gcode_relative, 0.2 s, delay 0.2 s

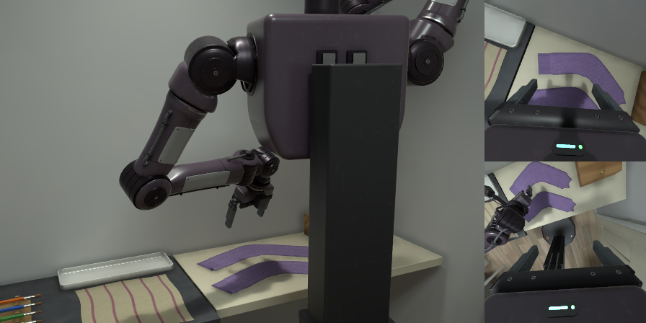R 279 -132 487, 0 1 -100, -1 -100 -1, 110. L 420 76 161, 45 15 -88, 43 -90 7, 110. Base. Camera -888 384 601, 96 -22 -20, -23 -97 -1

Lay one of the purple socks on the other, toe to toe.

T1 G91 G1 X8.0 Y-0.3 Z0.5 A2.3 B-0.5 C-5.6 S110.0
